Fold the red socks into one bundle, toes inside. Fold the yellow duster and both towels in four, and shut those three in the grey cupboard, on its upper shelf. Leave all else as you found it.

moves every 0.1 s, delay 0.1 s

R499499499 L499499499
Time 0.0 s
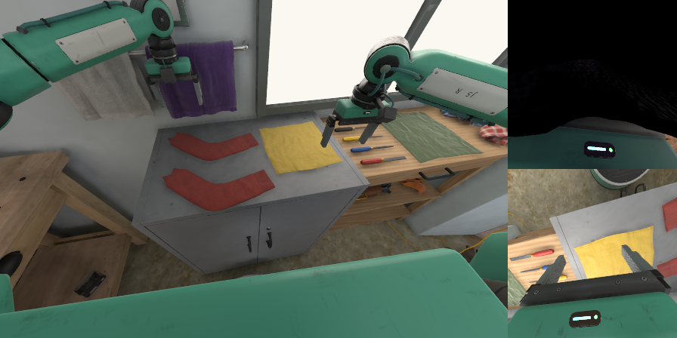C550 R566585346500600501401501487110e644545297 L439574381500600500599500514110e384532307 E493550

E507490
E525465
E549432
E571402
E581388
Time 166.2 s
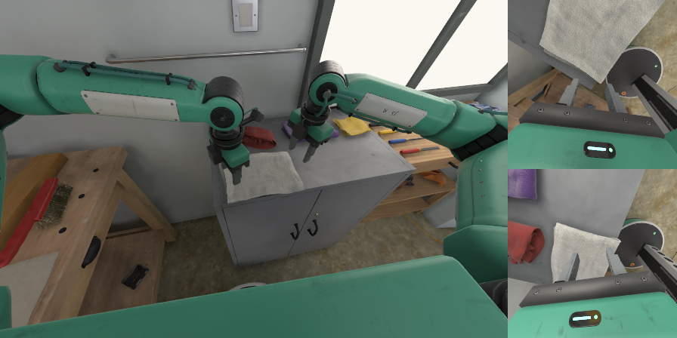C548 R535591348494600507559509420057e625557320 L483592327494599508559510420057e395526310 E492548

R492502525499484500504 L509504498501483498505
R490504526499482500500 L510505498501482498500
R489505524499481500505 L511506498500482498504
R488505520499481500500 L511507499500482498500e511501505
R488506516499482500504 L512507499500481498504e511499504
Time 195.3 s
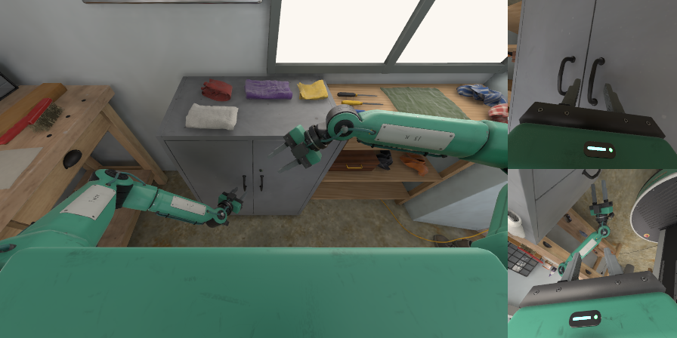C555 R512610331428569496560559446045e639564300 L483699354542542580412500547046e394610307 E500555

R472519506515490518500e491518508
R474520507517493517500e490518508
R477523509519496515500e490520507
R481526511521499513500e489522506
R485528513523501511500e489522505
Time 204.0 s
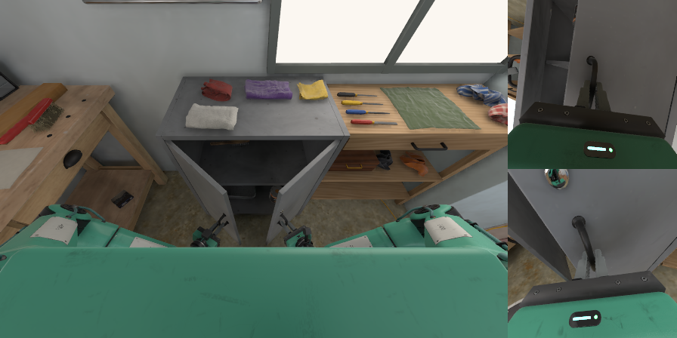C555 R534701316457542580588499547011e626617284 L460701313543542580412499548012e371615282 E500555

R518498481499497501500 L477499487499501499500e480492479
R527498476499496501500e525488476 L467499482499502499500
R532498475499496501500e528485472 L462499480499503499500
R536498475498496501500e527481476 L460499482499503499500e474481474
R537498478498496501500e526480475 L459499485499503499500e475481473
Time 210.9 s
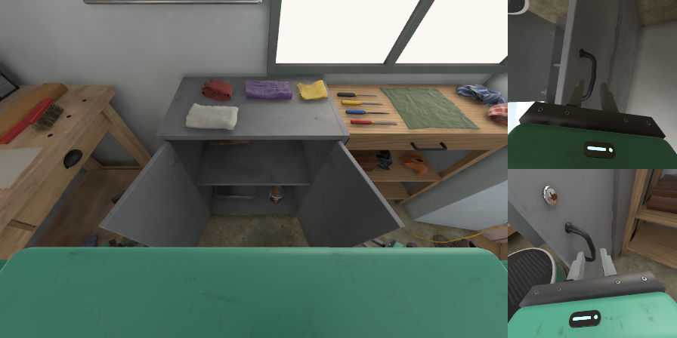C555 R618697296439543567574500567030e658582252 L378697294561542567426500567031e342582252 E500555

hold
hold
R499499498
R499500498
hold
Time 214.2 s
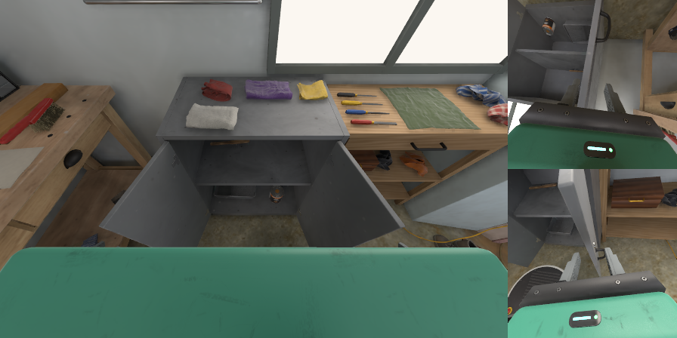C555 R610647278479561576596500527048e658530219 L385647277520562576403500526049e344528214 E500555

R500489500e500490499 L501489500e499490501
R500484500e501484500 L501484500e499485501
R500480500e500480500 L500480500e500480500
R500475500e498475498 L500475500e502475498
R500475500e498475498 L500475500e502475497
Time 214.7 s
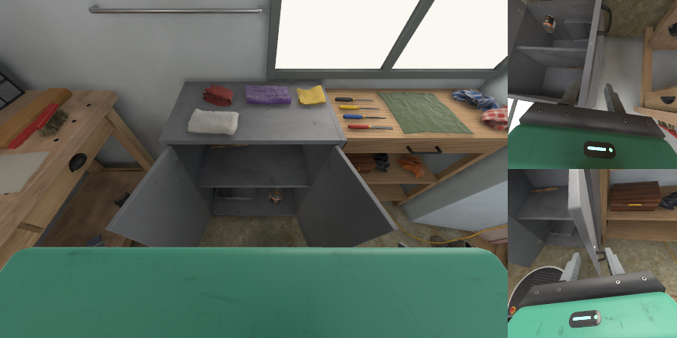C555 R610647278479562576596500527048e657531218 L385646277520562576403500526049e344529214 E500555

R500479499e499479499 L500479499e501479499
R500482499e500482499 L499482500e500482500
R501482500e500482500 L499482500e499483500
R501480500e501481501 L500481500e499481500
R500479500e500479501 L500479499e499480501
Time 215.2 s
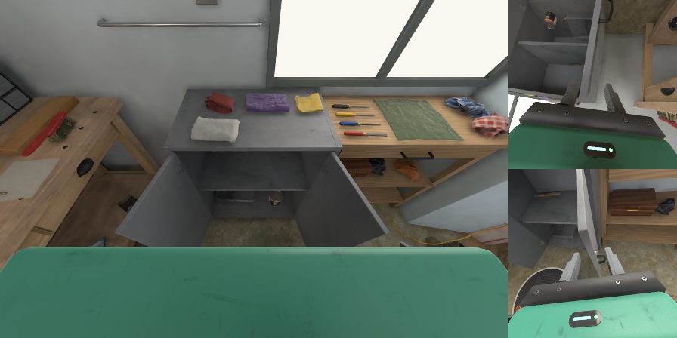C555 R610646278479562576596500527048e657529218 L385646277520562576403500526049e345528214 E500555

R500479500e500479500 L500478500e500478500
R500478500e499479499 L500478500e501478499
R500479499e500480500 L500479500e500480500
R500480499e501480501 L500480499e499480501
R500478500e500479500 L500478499e500479500
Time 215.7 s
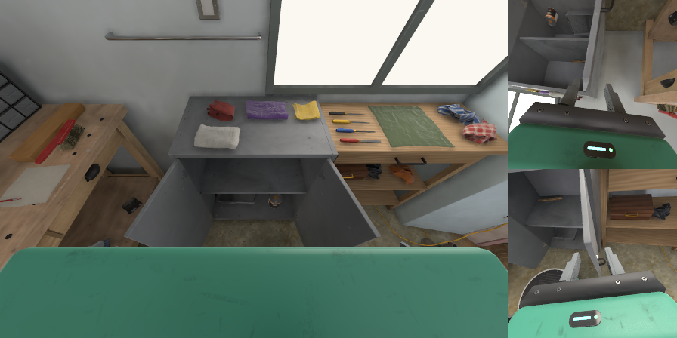C555 R610646278479562576596500527048e657529218 L385645277520562576403500526049e345527214 E500555

R500478500e500479500 L500478500e500479500
R500479500e500479500 L500479500e500479501
R500481500e500481501 L500481500e500481501
R500481500e500482500 L500481500e500482499
R500480499e500481500 L500480500e500481500
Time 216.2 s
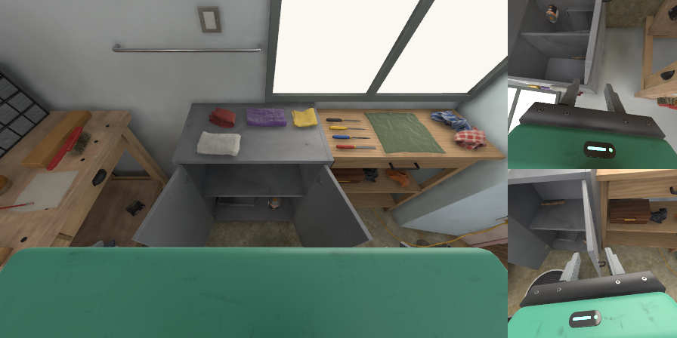C555 R610646278479562576596500527048e657529218 L385645277520562576403500526049e345527214 E500555

R500481499e501481501 L500481499e499481501
R500484500e502485502 L500484499e498485502
R500489500e502489503 L500488500e497489503
R500494500e501495502
hold
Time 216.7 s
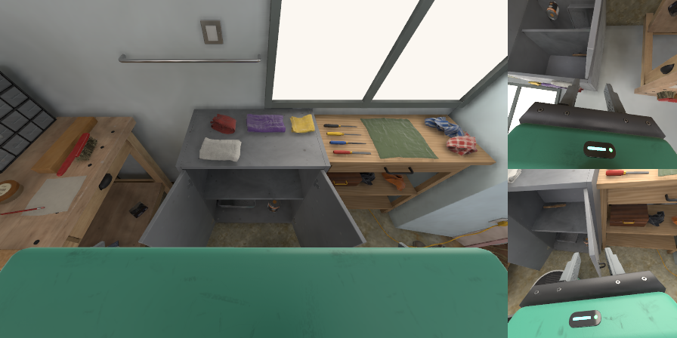C555 R610648278479562576596500527048e657530219 L385647277520562576403500526049e344528215 E500555

hold
hold
hold
hold
B506501500
B519504500
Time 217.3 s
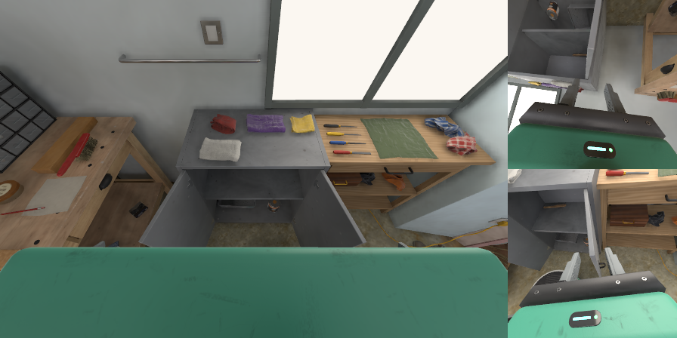C555 R610647278479561576596500527048e657530219 L385647277520562576403500526049e344528215 E500555

B533507501
B539509501
B535508501
B522505500
hold
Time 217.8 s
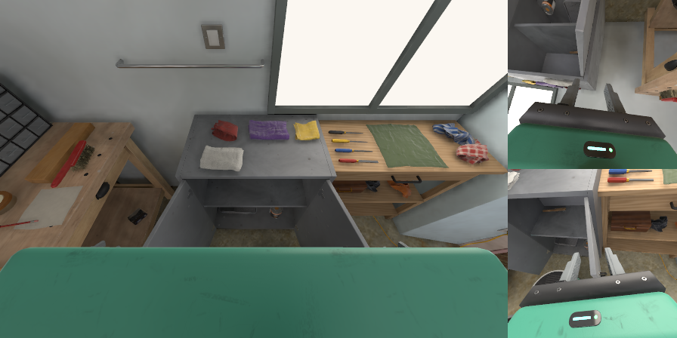C555 R610647277479562576596500527048e658530217 L385647276520562576403500526049e344528213 E500555

hold
R502499493
hold
hold
hold
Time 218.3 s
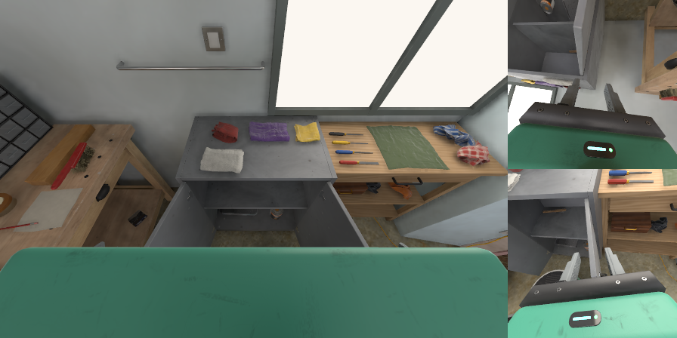C555 R610647278479561576596500527048e657530220 L385647277520561576403500526049e343528216 E500555

hold
hold
hold
L500499500
L501500504501499499500
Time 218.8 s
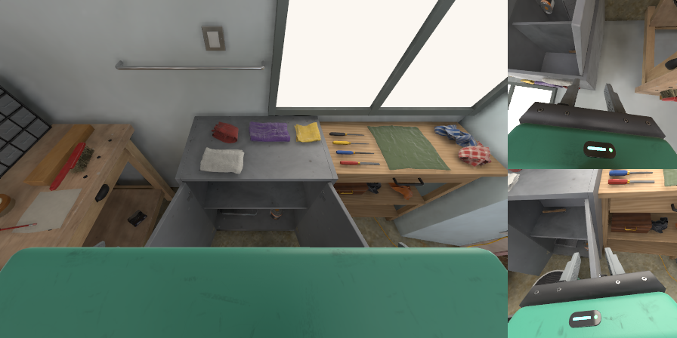C555 R610647278479561576596500527048e657530219 L385647277520562576403500526049e344528215 E500555

L503500509502498498500
L505500514502497496500
L507499521503495494500
L509499527505493492500e493520515
L511499531506492490500e492524519
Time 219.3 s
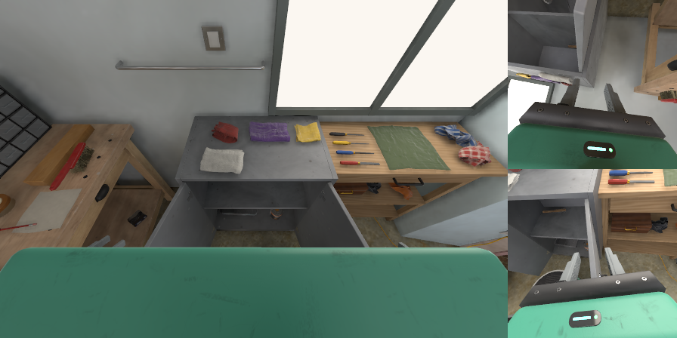C555 R610647278479561576596500527048e657530219 L387647283520558579402505521049e342533217 E500555

L513499535506491489500e492527520
L515498540506489488500e492529522
L518497542506488486500e494534526
L520497543506487484500
L522497544505486483500
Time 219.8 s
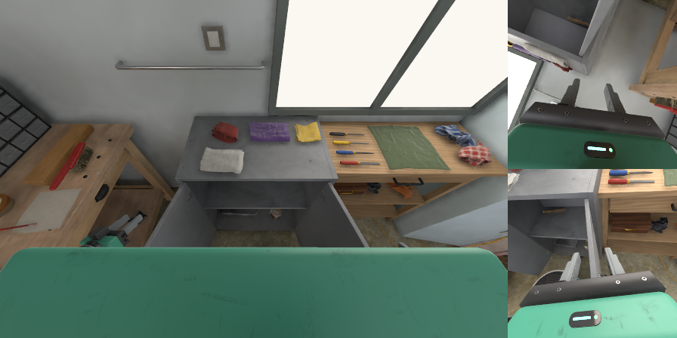C555 R610647278479562576596500527048e657530218 L395647303516544588403525504049e338548228 E500555

L525497544504485482500
L527497543503485481500
L530497540502485480500
L533497537500484480500
L536498533498484480500
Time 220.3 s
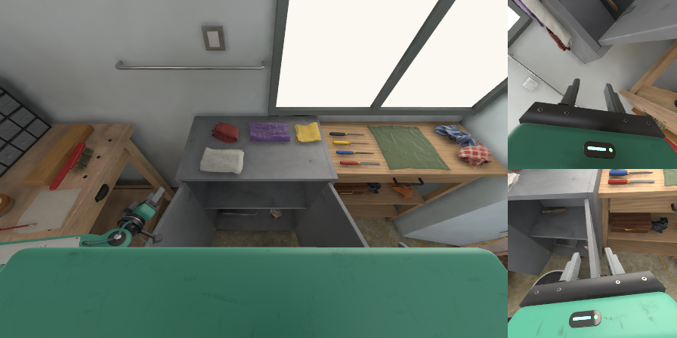C555 R610647277479562576596500527048e657530218 L408646327504534594420557482049e339570247 E500555

L539499529496485480500
L542499524494486480500e523541538
L544498519493487481500
L546498514491489482500
L548497509490490483500
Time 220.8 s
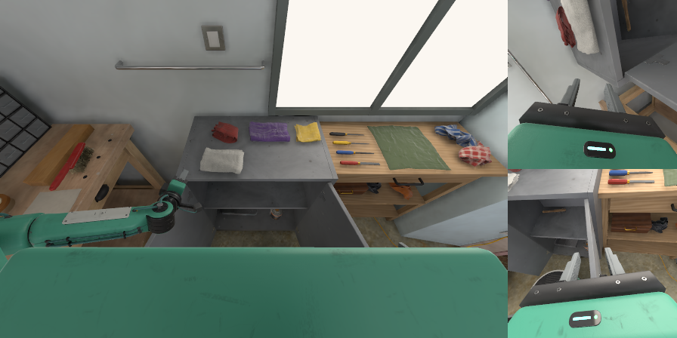C555 R610647277479562576596500527048e657530218 L430645343492543590455579458049e350593269 E500555

L549496504489492484500
L548494500488493485500
L547493496488495487500
L545492493488496489500e535517529
L542490490488497490500
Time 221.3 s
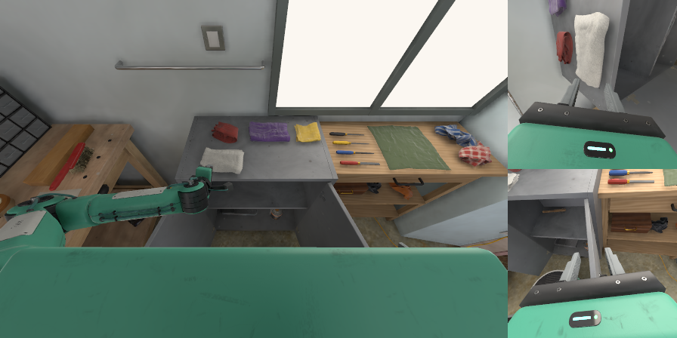C555 R610647277479562576596500527048e657530218 L457643345495563577486576437049e368608286 E500555

L538489488489499491500
L533490487490500493500
L528490488491500495500
L524491489493500496500
L519492490494501496500
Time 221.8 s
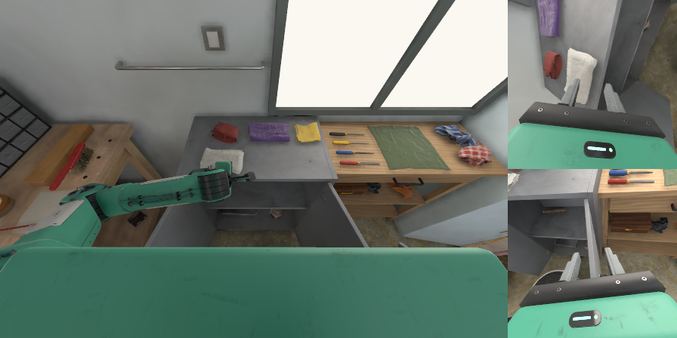C555 R609647277479562576596500527048e657530218 L477638339503578563498563422049e385615298 E500555

L513494492496501497500
L507496494497500498500
L503497497
hold
hold
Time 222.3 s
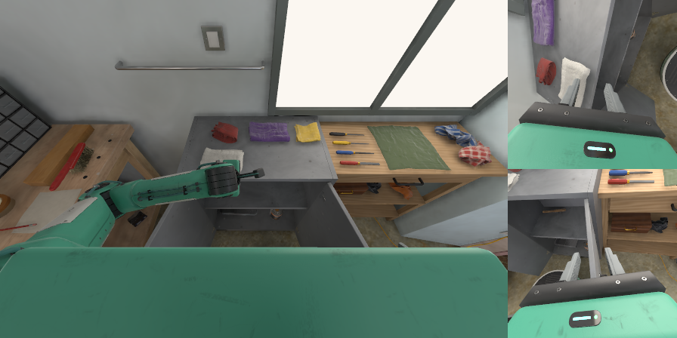C555 R609647277479562576596500527048e657530218 L484636336507582557500557418049e391617301 E500555

hold
hold
hold
L498500498
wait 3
R499499500
R499499503501500500500
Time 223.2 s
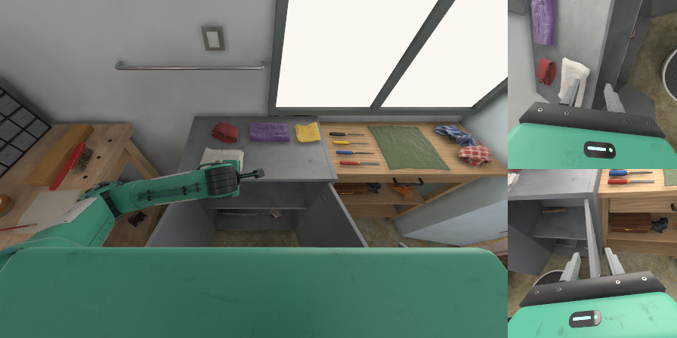C555 R609647277479562576596500527048e657530218 L483636336507582557500557418049e391617300 E500555

R499500508502500500500
R499500514504501500500
R499499522505501500500
R499499529506501500500e505516513
R498499535508502500500e507519517
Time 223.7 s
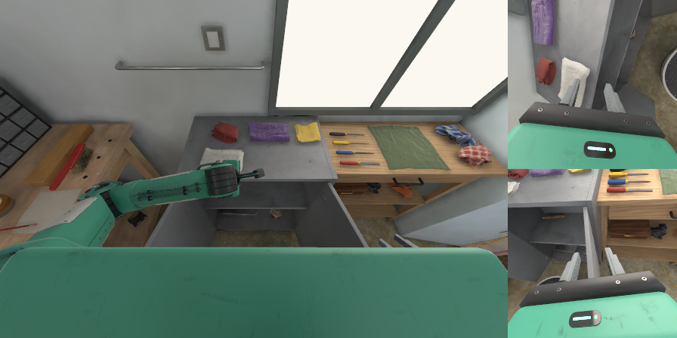C555 R609647288480556581597498526048e659535222 L483636336507582557500557418049e391617301 E500555

R497498542510503501500e507525519
R496495548511504501500e506528519
R494493553512505502500e506531520
R492490557513506503500e503535525
R492487561514508503500
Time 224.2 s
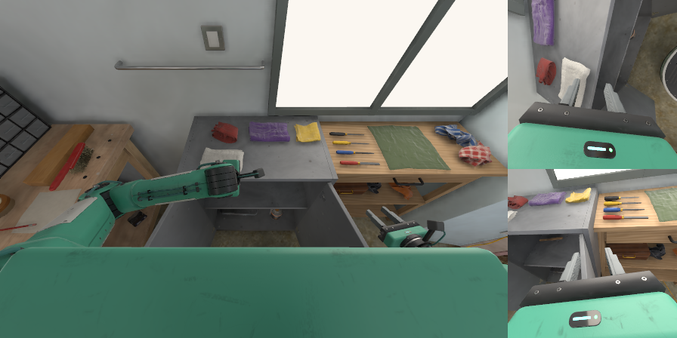C555 R607645312484539591598497519048e662547230 L483636336507582557500557418049e391617300 E500555

R491485563514509504500
R490480565514511506500
R489477565514513507500
R490475563513515509500e491547530
R491474559511516511500e487548529
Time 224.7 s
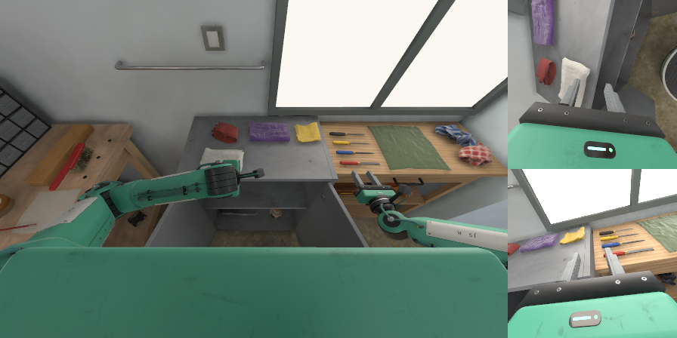C555 R602634350503511599600508496048e660574248 L483636336507582557500557418049e391617300 E500555

R493475555509518512500e483548531
R494474552507519514500e479548532
R495477546505519516500e475547531
R496482540502519517500e471546530
R497486534499519519500e468544528
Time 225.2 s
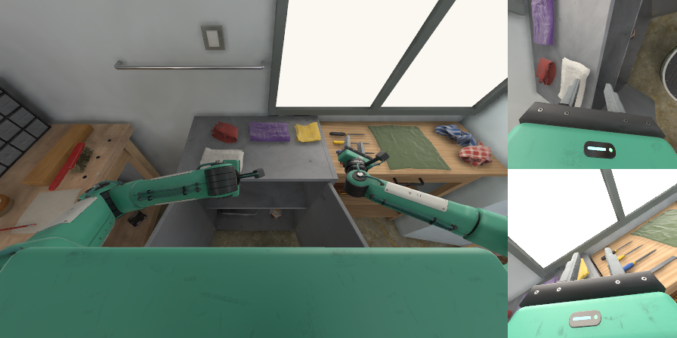C555 R600622375531505595589534469048e651594261 L484636336507582557500557418049e391617300 E500555

R497492528497518521500e464542527
R496497523495517522500e462539525
R493503518492515523500e460536524
R490507514490513523500e459533522
R487511510489511523500e458530520
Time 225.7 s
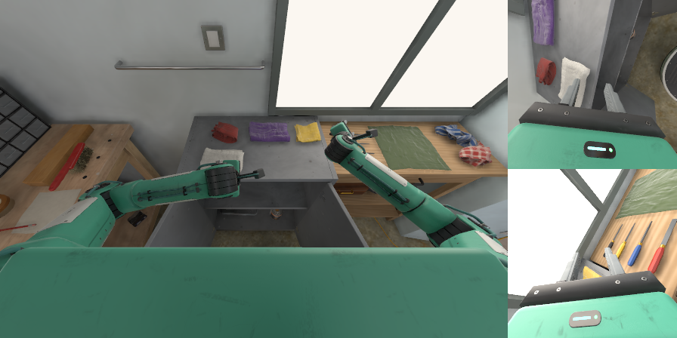C555 R598621389552532579555559440048e632616275 L484636336507582557500557418049e391617300 E500555

R484514506488509524500e458527518
R481515502488506524500e460523515
R478515500488504523500e461520513
R476516498488502521500e462517512
R475515497488501520500e464514511
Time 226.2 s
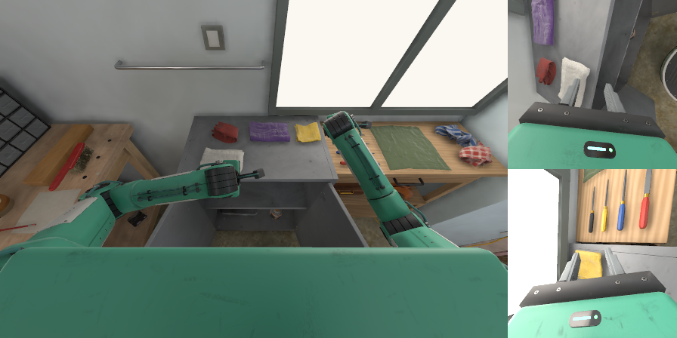C555 R589630392538569561519559421048e611629283 L484636335507582557500557418049e391617300 E500555

R475513496489500519500e466512509
R476510495491499517500e470509507
R477509495492498515500e474507506
R480507495493498513500e478506505
R484505495495499511500e482504504
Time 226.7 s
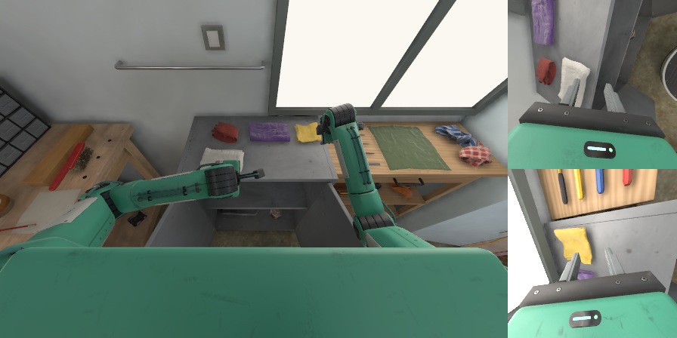C555 R576637390511588547504547412048e594636287 L484636335507582557500557418049e391617300 E500555

R487503496497499508500e486503503
R491502497498499505500e491501503
Re495500503
R499499499499500501500
hold
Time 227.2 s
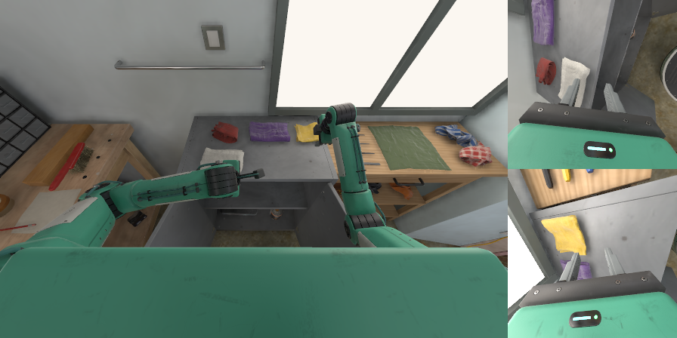C555 R572638389500591542500542409048e588637288 L484636335507582557500557418049e392617300 E500555

R500499499
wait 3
R500498499
hold
R499498498
hold
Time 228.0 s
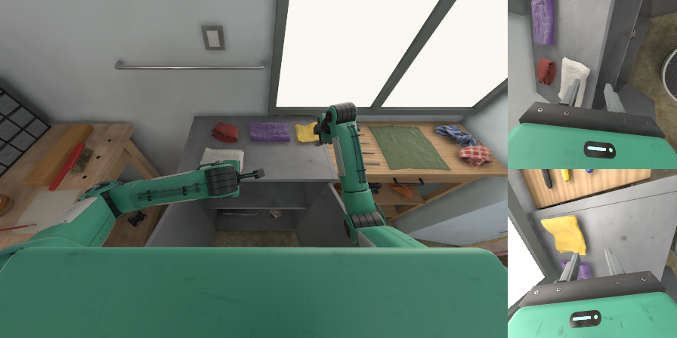C555 R572638389500591542500542409048e587637288 L484636335507582557500557418049e391617300 E500555

hold
hold
L500499499e503508494
Le509523482
R500499499 L500499499e515533473
Le518536470
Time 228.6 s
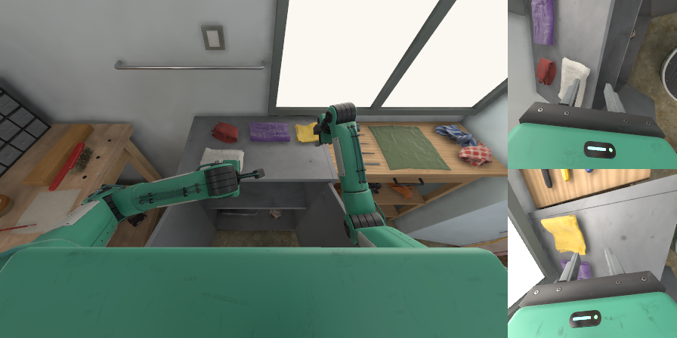C555 R571638389500591542500542409048e587637288 L484636335507582557500557418049e393622296 E500555

Le521534470
Le523532469
L500499500501500500500e526530468
L499499500e529528468
Le532525468
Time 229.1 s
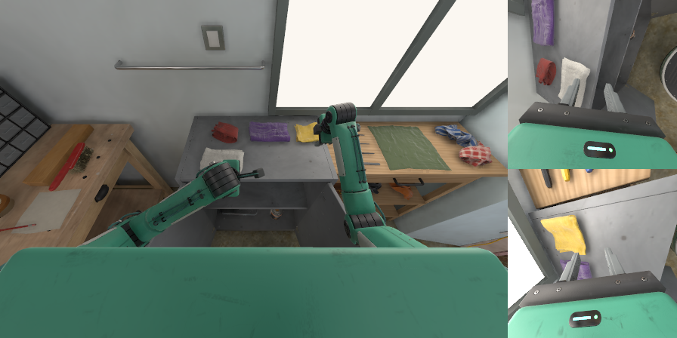C555 R571638389500591542500542409048e587637288 L484636336507582557500557418049e405640279 E500555

Le534522467
Le537519467
L499499499e535516471
Le521508484
hold
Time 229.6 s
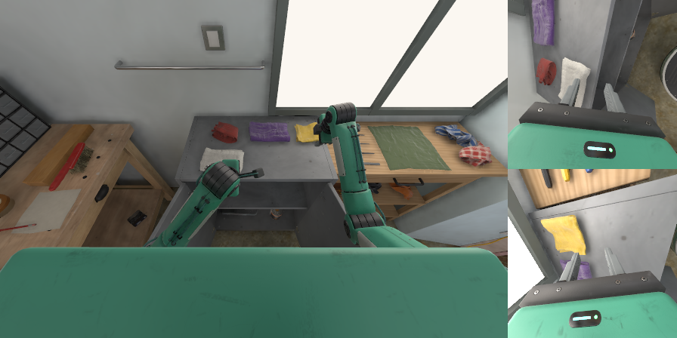C555 R571638389500591542500542409048e587637288 L484636336508582557500557418049e423651262 E500555

hold
hold
hold
R500499507499500500500
R499501517498500500500
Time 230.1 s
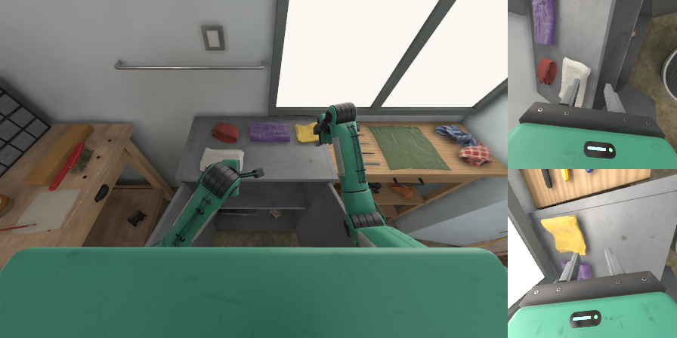C555 R571638389500591542500542409048e587637288 L484636336507582557500557418049e425652261 E500555

R499504525496500500500
R499508528494500500500
R499510527494500500500
R499512523495500499500
R500514519495500499500
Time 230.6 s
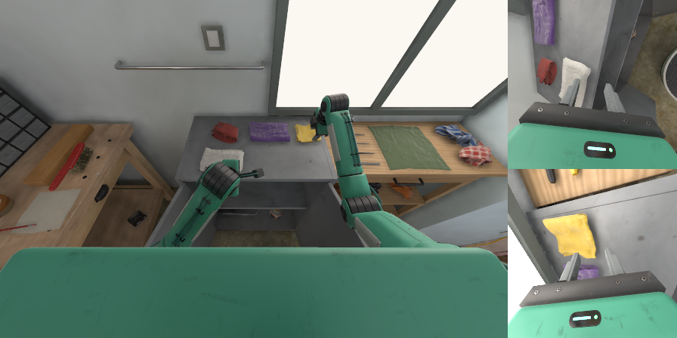C555 R571642402500594534500534406048e584630300 L484636336507582557500557418049e425652261 E500555

R501515515496500500500
R500517512498500500500
R500519509
R500516505
R500512502
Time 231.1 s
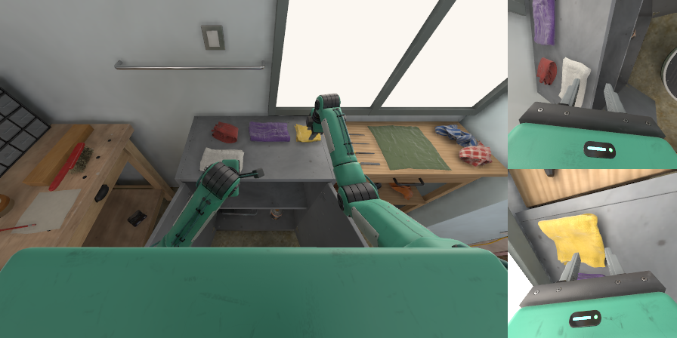C555 R571652411500596528500528404048e581624306 L484636335507582557500557418049e425652261 E500555

R500506500
hold
R500499499
hold
R500500499
R500505501
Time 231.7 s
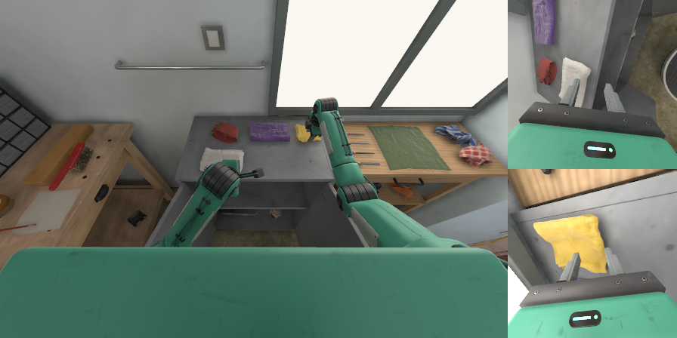C555 R571655412500596528500528404048e581624306 L484636335507582557500557418049e425652261 E500555

R501511502
R501513502
R500512500
R499508499
R500507498500500500503
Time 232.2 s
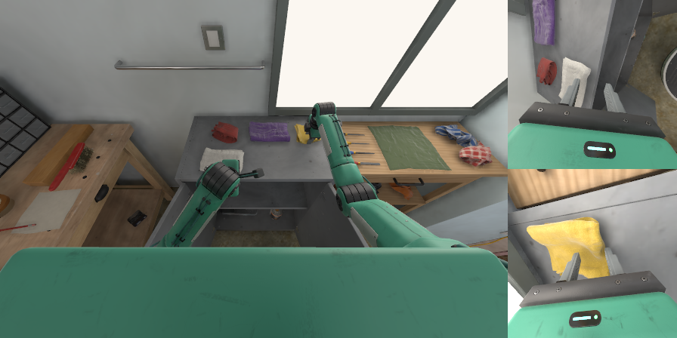C555 R572661413500596528500528404048e581625306 L484636335507582557500557418049e425652261 E500555

hold
R500503499500500500503
hold
hold
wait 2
R500499496500500500503
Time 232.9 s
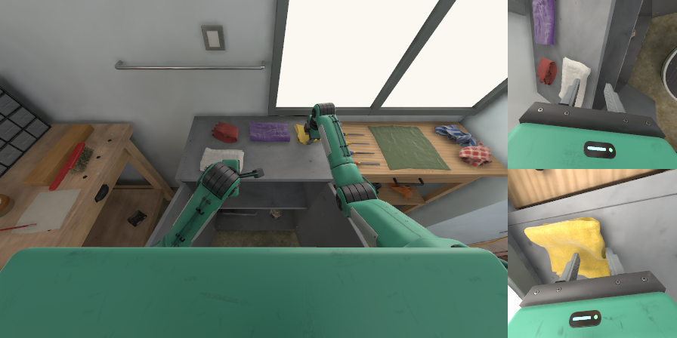C555 R572662414500596528500528404051e581625306 L484636336507582557500557418049e425652261 E500555

R500495494500500500507
R500495493
R500497494
R499501496
R499503498
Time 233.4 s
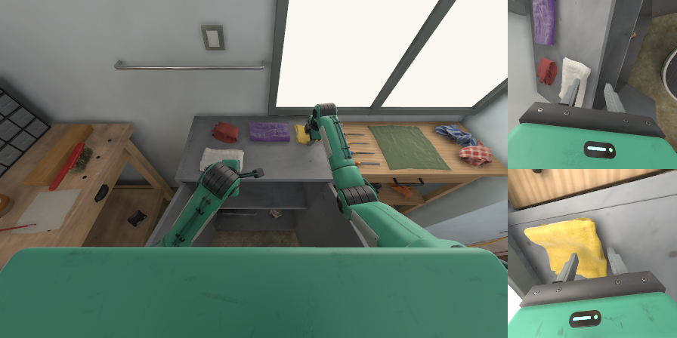C555 R572661411500596528500528404058e581626304 L484636336507582557500557418049e425652261 E500555

R499502499
R500501499
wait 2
R500502501500500500494
R500502503
R500502504501500500494
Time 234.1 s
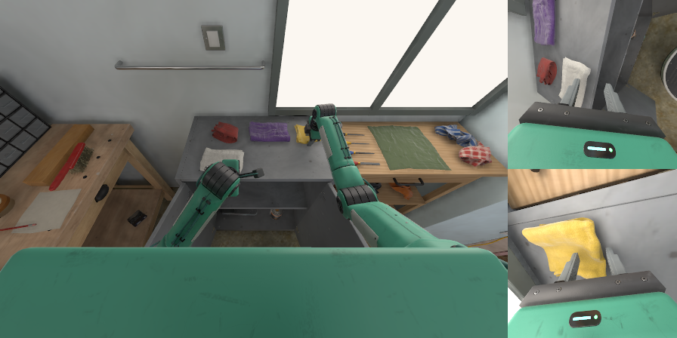C555 R572662412500596527500527404052e581626305 L484636336507582557500557418049e425652261 E500555

R500502505
R500502505501500500494
R500503505
R500503505501500499494
R500503506
